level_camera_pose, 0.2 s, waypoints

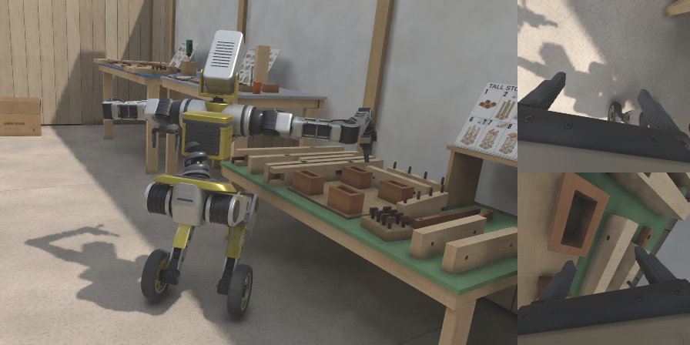R 548 421 2045, 29 90 32, 29 -40 87, 90. L -429 498 2197, 0 100 0, 97 0 -23, 110. Base. Camera 595, 2 26 97, 100 -8 0
R637605761529590532529460587090 L393625799500600500597500477110 B500500500

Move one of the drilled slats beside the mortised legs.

R644608757531590531542458580090
